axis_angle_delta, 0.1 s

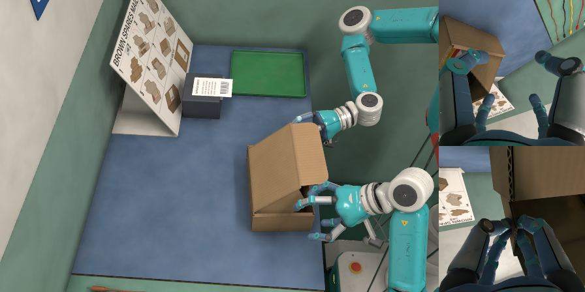R 479 -76 897, 92 36 -17, -13 67 73, 2, tips 0 -7 123, 8 0 123, 0 9 123, -8 0 122. L 446 193 958, 72 -12 -69, 2 99 -15, 82, tips 0 48 123, 47 0 123, 0 -47 123, -47 0 123. Base. Camera 603 736 1821, 5 -64 -77, -100 -7 0

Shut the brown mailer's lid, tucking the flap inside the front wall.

right position: 0.1 -0.1 -0.1; rotation: 0.02 0.30 0.95 0.3; gripper: 0.0; thumb: 0.1 1.2 -0.6; index: -2.4 0.3 -1.7; middle: 0.2 -2.8 -2.2; ring: 2.0 0.3 -1.3
left position: 0.0 -0.2 0.6; rotation: 0.56 0.65 -0.52 5.8; gripper: 8.2; thumb: 0.0 0.0 0.0; index: 0.0 0.0 0.0; middle: 0.0 0.0 0.0; ring: 0.0 0.0 0.0
base: 0.0 0.0 0.0
